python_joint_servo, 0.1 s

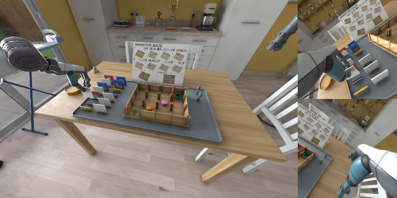R joints 128 67 -56 113 -102 95 -138, 692 -350 368, 0 0 -100, 100 0 0, 119, tips 21 -14 152, 30 130 154, 6 130 155. L joints 124 91 -84 123 72 -59 33, 642 460 140, 4 -1 -100, -100 7 -4, 0, tips 22 -48 153, 30 -67 154, 6 -68 154. Torso joints 271. Base. Head 12 42. Camera 262 17 476, 73 15 -67, 21 -98 0
right.servo_j([2.227, 1.167, -0.983, 1.979, -1.786, 1.661, -2.410])
right.gripper.move(0.119)
right.move_thumb(0.021, -0.014, 0.152)
right.move_index(0.030, 0.130, 0.154)
right.move_middle(0.006, 0.130, 0.155)
left.servo_j([2.166, 1.596, -1.462, 2.147, 1.254, -1.022, 0.579])
left.gripper.move(0.000)
left.move_thumb(0.022, -0.048, 0.153)
left.move_index(0.030, -0.067, 0.154)
left.move_middle(0.006, -0.068, 0.154)
torso.move(0.271)
base.move(0.000, 0.000, 0.000)
head.move(0.209, 0.734)

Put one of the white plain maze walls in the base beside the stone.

right.servo_j([2.227, 1.166, -0.984, 1.977, -1.787, 1.660, -2.411])
left.servo_j([2.188, 1.543, -1.408, 2.111, 1.392, -1.055, 0.413])
left.move_thumb(0.023, -0.064, 0.146)
left.move_index(0.030, -0.057, 0.150)
left.move_middle(0.006, -0.063, 0.151)
